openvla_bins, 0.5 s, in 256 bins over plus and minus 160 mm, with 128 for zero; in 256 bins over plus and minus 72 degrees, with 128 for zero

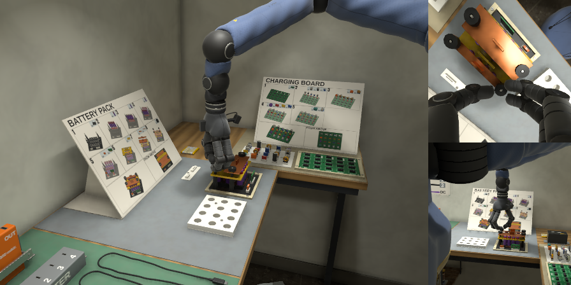R 4 71 1044, 0 92 39, 41 36 -84, 19, tips 0 -21 158, 15 17 158, -15 23 162. Base. Camera 1320, 1 -94 -35

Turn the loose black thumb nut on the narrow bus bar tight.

128 129 128 128 95 115 29 128 128 128 128 125 128 128 128 128 128 128 128
